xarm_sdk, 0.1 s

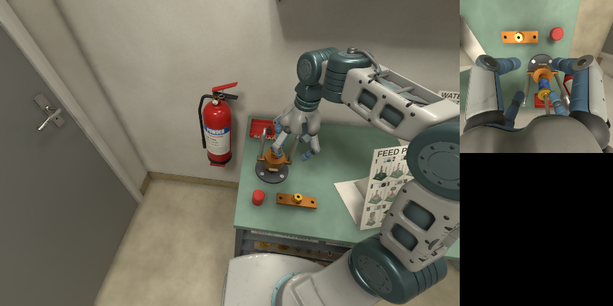R 466 38 1066, 1 0 -100, 72 70 0, 85, tips 0 -52 157, 52 0 157, 0 52 158, -51 0 158. Base. Camera 15 173 1558, 63 8 -78, 13 -99 0
arm.set_servo_cartesian([465.8, 37.5, 1066.3, 179.9, 0.3, 134.1])
arm.set_gripper_position(451)
arm.move_thumb(0.0, -52.1, 157.3)
arm.move_index(51.6, 0.0, 157.3)
arm.move_middle(0.0, 52.0, 157.6)
arm.move_ring(-51.5, 0.0, 157.5)
base.move(0.0, 0.0, 0.0)

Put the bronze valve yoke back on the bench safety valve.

arm.set_servo_cartesian([446.3, 16.8, 1018.2, 179.9, 0.1, 134.1])
arm.move_thumb(0.0, -52.3, 157.0)
arm.move_index(51.7, 0.0, 157.1)
arm.move_middle(0.0, 52.1, 157.5)
arm.move_ring(-51.7, 0.0, 157.2)
